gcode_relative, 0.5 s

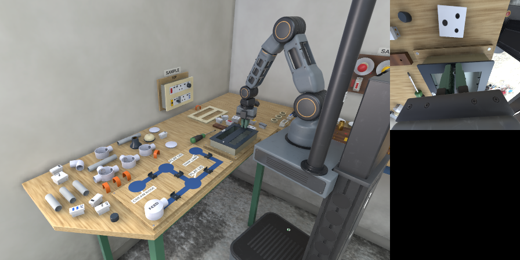R 387 -12 75, 1 0 -100, -96 -28 -1, 8. Base. Camera -288 922 626, 68 -57 -46, -65 -76 0

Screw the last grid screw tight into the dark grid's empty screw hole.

G91 G1 X-0.5 Y0.0 Z-3.7 A0.0 B0.0 C0.0 S0.3
